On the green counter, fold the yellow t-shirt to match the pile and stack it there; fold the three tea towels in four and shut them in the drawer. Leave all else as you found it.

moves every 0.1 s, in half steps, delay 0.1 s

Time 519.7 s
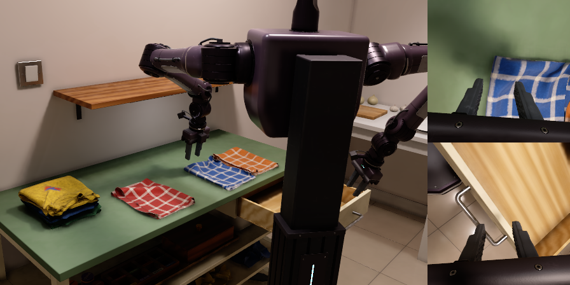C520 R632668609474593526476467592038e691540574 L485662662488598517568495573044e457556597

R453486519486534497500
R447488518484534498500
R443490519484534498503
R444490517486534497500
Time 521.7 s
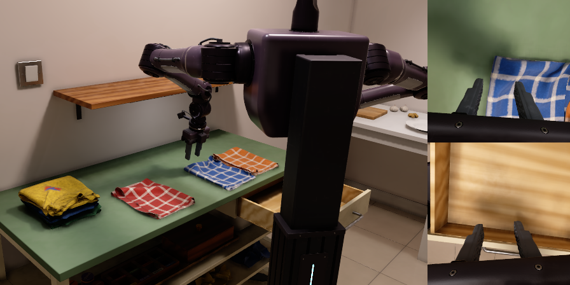C520 R603663619493599508550497587043e678566603 L485662662488598517568495573044e457556597

R428496507499508498500
R417496509502508499503
R407496508502508499500e408536568
R402494507500508500500e394514575
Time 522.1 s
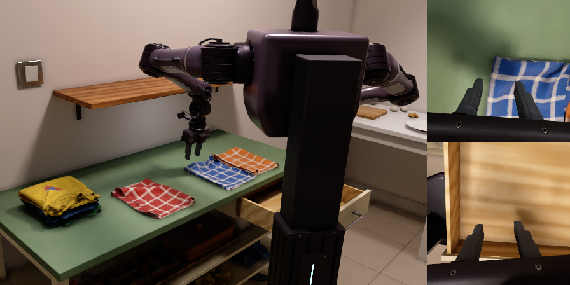C520 R587662621494599508555497584043e666575614 L485662662488598517568495573044e457556597

R400494508500508500500e385492576 L501500497
R401496510499508498500e380476569
R406496509499508498500e380464558
R412496508502508499500e387462543
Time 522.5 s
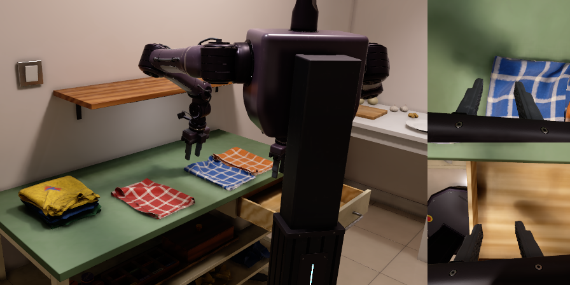C520 R565662624495600508560497580046e641574630 L485662662488598517568495573044e457556597

R421498507502508499500e407478526 L501500497
R430498506500506500500e420494510 L501500497
R432502506500504500500e422488506 L501502497
R431504507e422488501 L502502499
